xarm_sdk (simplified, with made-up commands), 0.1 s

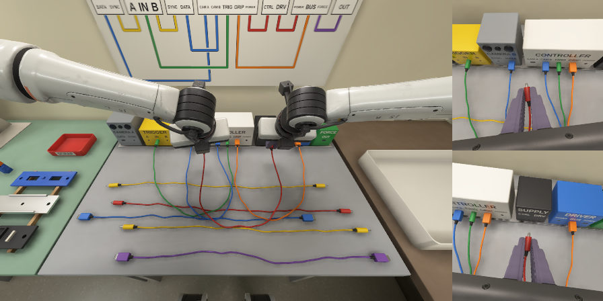R 532 -149 103, 50 -3 -87, -5 -100 1, 12. L 509 73 115, 50 9 -86, 19 -98 1, 11. Base. Head 0 48. Camera 149 0 498, 67 0 -74, 0 -100 0
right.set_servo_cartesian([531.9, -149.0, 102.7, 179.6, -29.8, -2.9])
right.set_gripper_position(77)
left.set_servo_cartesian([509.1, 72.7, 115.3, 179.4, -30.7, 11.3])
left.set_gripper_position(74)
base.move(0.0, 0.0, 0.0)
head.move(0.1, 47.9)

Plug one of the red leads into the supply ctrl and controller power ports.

right.set_servo_cartesian([551.9, -138.2, 72.7, 179.8, -29.9, -0.5])
right.set_gripper_position(0)
left.set_servo_cartesian([520.1, 47.5, 112.3, 178.8, -30.6, 4.5])
left.set_gripper_position(0)
